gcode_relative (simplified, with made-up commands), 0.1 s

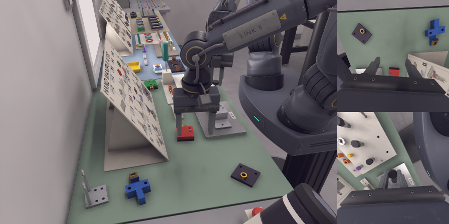R 302 -68 879, 0 0 -100, -91 42 0, 24. L 458 243 907, 0 0 -100, 99 -12 0, 72. Base. Camera 587 753 1323, -10 -82 -56, -99 14 -4

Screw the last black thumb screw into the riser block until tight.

T1 G91 G1 X0.7 Y18.9 Z3.8 A-0.4 B0.0 C11.5 S0.0
